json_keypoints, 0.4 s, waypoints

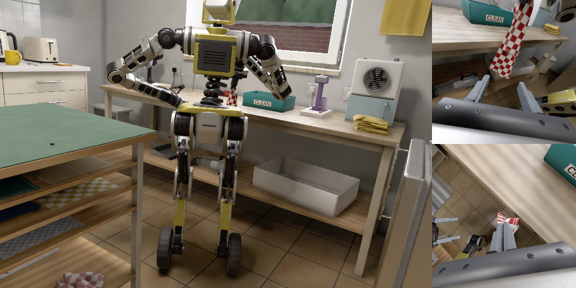R 363 -110 922, 36 14 -92, 42 -91 2, 2. L 301 80 786, 32 -87 -38, -94 -35 0, 60. Base. Camera -1504 -27 1121, 96 -1 -28, 2 -100 8
{"right": {"points": [320.4, -126.3, 1032.5, 358.5, -99.3, 921.4, 367.9, -119.7, 921.9]}, "left": {"points": [262.2, 183.8, 831.4, 263.5, 65.7, 786.0, 338.7, 93.8, 786.0]}, "base": [0.0, 0.0, 0.000]}

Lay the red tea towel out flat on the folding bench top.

{"right": {"points": [325.6, -131.3, 1033.7, 357.3, -100.8, 921.5, 370.6, -119.7, 922.5]}, "left": {"points": [268.5, 177.9, 834.7, 266.0, 60.0, 789.3, 340.8, 84.8, 789.3]}, "base": [0.3, 0.0, 0.000]}
